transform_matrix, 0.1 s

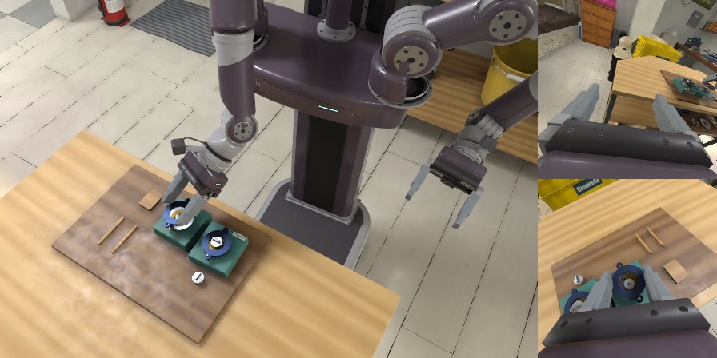R 446 -133 92, 66 -34 -67, -45 -89 0, 54. L 226 341 120, 96 -17 -24, -14 -98 12, 94. Base. Camera 827 285 876, -54 -28 -79, -45 89 -1
right matrix: 0.596 -0.454 0.662 0.446 -0.301 -0.891 -0.340 -0.133 0.744 0.003 -0.668 0.092; gripper: 0.054
left matrix: 0.259 -0.142 0.955 0.226 0.085 -0.982 -0.169 0.341 0.962 0.125 -0.242 0.120; gripper: 0.094
base: 0.000 0.000 0.000

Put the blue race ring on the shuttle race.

right matrix: 0.596 -0.454 0.663 0.446 -0.301 -0.891 -0.340 -0.133 0.745 0.003 -0.667 0.090; gripper: 0.045
left matrix: 0.259 -0.142 0.955 0.226 0.084 -0.982 -0.168 0.341 0.962 0.124 -0.242 0.120
